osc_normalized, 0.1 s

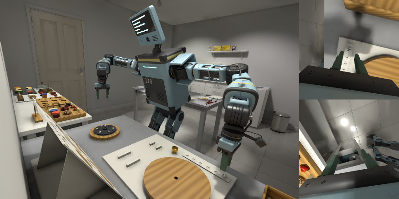R 412 -281 937, 0 0 -100, -100 -1 0, 70. L 304 703 868, 0 0 -100, 100 7 0, 34. Base. Camera 845 875 1237, -62 -75 -25, -78 62 5

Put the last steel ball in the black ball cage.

[0.000, 0.000, 0.000, 0.000, 0.000, 0.000, -0.27, -0.005, 0.008, -0.003, 0.000, 0.000, 0.000, 0.39, 0.000, 0.000, 0.000]
